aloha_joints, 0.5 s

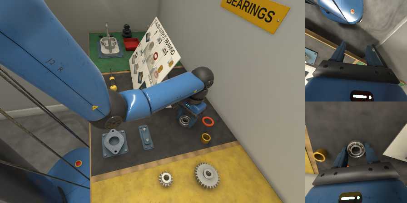R joints 9 16 79 0 -95 -9, 528 -290 17, 0 0 -100, 0 100 0, 51. L joints 0 -38 142 0 -105 0, 205 216 99, 0 0 -100, 0 100 0, 60. Torso joints 804. Base. Camera 119 -483 537, 50 49 -71, 76 -64 9
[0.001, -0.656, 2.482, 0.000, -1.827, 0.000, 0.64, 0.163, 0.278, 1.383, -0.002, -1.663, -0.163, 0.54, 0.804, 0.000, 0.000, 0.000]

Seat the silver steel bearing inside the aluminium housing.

[0.001, -0.657, 2.482, 0.000, -1.826, -0.001, 0.64, 0.163, 0.266, 1.539, -0.002, -1.805, -0.164, 0.43, 0.804, 0.000, 0.000, 0.000]
